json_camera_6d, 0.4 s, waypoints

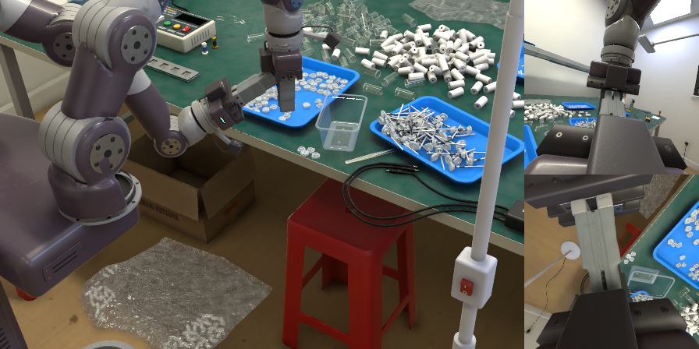R 47 -138 1381, 5 80 59, -13 -58 80, 11. L 12 -180 1345, 85 -48 -21, 13 58 -80, 1. Camera 900, -7 -79 -61
{"right": {"position": [0.047, -0.138, 1.381], "rotation": [-0.990, 0.116, -0.077, -0.131, -0.585, 0.800], "gripper": 0.011}, "left": {"position": [0.012, -0.180, 1.345], "rotation": [-0.509, -0.656, -0.557, 0.126, 0.584, -0.802], "gripper": 0.001}}

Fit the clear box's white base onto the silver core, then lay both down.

{"right": {"position": [0.046, -0.139, 1.380], "rotation": [-0.990, 0.117, -0.077, -0.131, -0.585, 0.800], "gripper": 0.008}, "left": {"position": [0.015, -0.175, 1.350], "rotation": [-0.505, -0.659, -0.558, 0.125, 0.583, -0.802], "gripper": 0.000}}
